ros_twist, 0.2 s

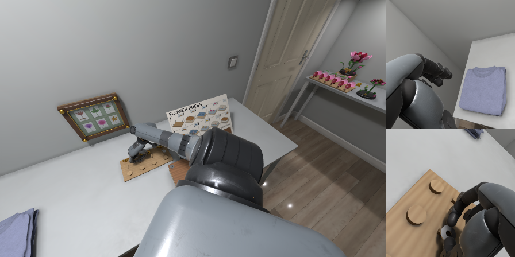R 551 -427 24, -1 -1 -100, 65 76 -1, 7, tips 17 29 108, 25 60 109, 6 44 67, -13 41 59. L 498 162 577, 0 0 -100, -100 0 0, 96, tips 17 13 122, 29 -106 123, 6 -107 125, -18 -107 121. Base. Head -70 45. Camera 79 -77 772, 25 -67 -70, -94 -35 0

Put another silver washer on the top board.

right_twist: {linear: {x: -0.063, y: -0.027, z: 0.105}, angular: {x: 0.00, y: -0.02, z: -0.12}}
right_gripper: {position: 0.000}
right_thumb: {thumb_x: 0.000, thumb_y: 0.000, thumb_z: 0.000}
right_index: {index_x: 0.000, index_y: 0.000, index_z: 0.000}
right_middle: {middle_x: 0.000, middle_y: 0.000, middle_z: 0.000}
right_ring: {ring_x: 0.000, ring_y: 0.000, ring_z: 0.000}
left_twist: {linear: {x: 0.000, y: 0.000, z: 0.000}, angular: {x: 0.00, y: 0.00, z: 0.00}}
left_gripper: {position: 0.096}
left_thumb: {thumb_x: 0.000, thumb_y: 0.000, thumb_z: 0.000}
left_index: {index_x: 0.000, index_y: 0.000, index_z: 0.000}
left_middle: {middle_x: 0.000, middle_y: 0.000, middle_z: 0.000}
left_ring: {ring_x: 0.000, ring_y: 0.000, ring_z: 0.000}
cmd_vel: {linear: {x: 0.000, y: 0.000}, angular: {z: 0.00}}
head: {pan: 0.00, tilt: 0.00}
